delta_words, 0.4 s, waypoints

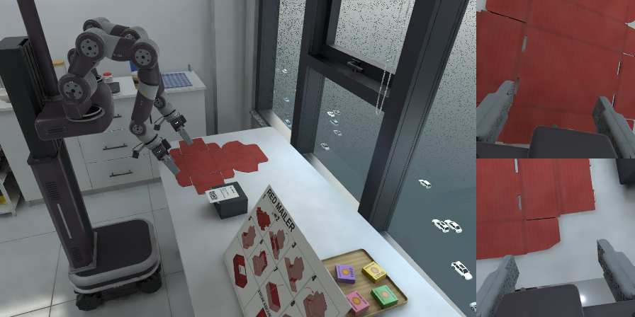R -265 732 1111, 49 87 7, 37 -14 -92, 94. L -238 736 1348, 48 87 -7, 32 -25 -91, 94. Base. Camera 838, 0 53 85, 100 -1 0

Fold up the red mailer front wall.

R left 5 down 7 near 3 tipnear 1 ccw 11 tipright 4 L right 19 down 31 near 10 tipaway 7 tipright 1 B500500500
